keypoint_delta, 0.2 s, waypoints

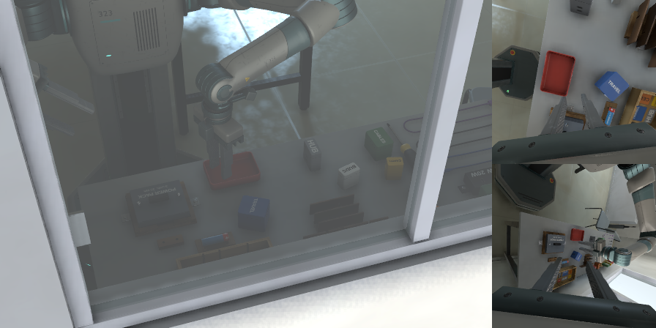R -369 1116 1269, 68 71 20, 68 -71 20, 60. L -78 1348 1349, 0 100 0, 63 0 -78, 36. Base. Camera 1446, -1 70 71, 100 1 0

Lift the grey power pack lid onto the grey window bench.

R500500500 L432502480489500493506500504 B500500500
